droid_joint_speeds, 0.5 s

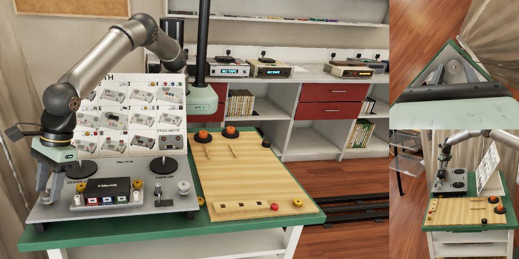R joints 21 61 -13 56 8 44 12, 713 -359 86, 26 -23 -94, -67 -74 0, 47. Torso joints 577. Base. Camera 1234 -108 509, -88 17 -45, 16 99 5

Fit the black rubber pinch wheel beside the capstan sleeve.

[-0.20, -0.36, -0.06, 0.47, -0.04, -0.07, 0.12, 0.57, 0.000, 0.000, 0.000, 0.000]
